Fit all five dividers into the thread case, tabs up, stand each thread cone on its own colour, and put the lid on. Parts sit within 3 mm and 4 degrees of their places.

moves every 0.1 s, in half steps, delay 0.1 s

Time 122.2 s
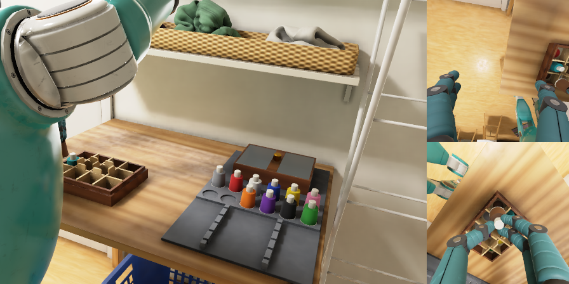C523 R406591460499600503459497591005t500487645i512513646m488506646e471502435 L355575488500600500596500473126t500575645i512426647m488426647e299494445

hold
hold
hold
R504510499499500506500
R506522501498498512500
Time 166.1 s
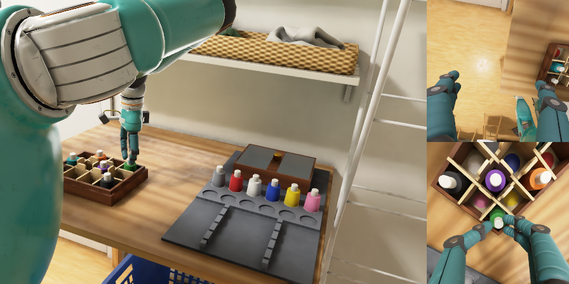C523 R451605471496600504459494591018t500482645i512517647m488517647e501505426 L355575489500600500596500473126t500575645i512426647m488426647e299494445

R570468497e547476464
R590482496e552484459
R603490496500500498500
R608498493
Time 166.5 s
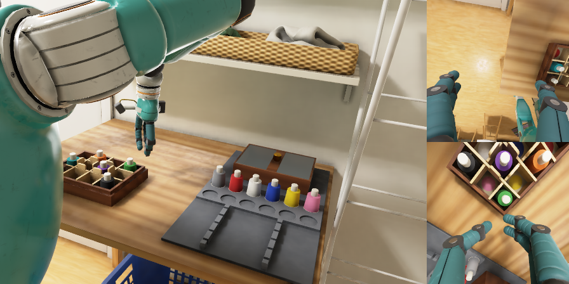C523 R464599470496600505459494591019t500481645i512517647m488517647e509501420 L355575488500600500596500473126t500575645i512426647m488426647e299493445

R609500495498500498500
R609500495497500496500e544504459
R605502496e537502462
R605502496e535506462
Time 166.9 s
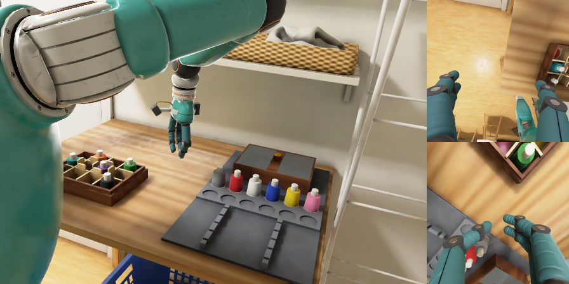C523 R487598469497600503459496591019t500481645i512517647m488517647e520502411 L355575488500600500596500473126t500575645i512426647m488426647e299494445

R596504495e529508467
R582510495500500498500
R560518497
R538522500
